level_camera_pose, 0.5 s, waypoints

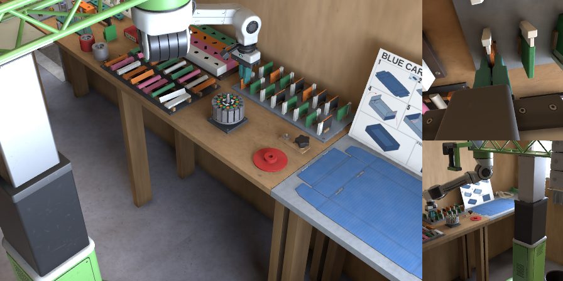R 108 1124 1633, 0 100 1, 68 1 -73, 7. Base. Camera 1161, -1 65 76, 100 1 0
R527781658500600501568501427007 B500500500

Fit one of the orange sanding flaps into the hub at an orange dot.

R524765654500600500563500422000
